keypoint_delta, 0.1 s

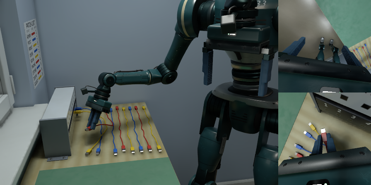R -222 528 1101, -35 87 -35, -71 0 70, 14. L 191 189 573, 0 100 0, -73 0 68, 110. Base. Camera 615, -1 33 94, 100 4 0

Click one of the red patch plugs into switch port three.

R497499506474500522499500508 L500500500 B500500500
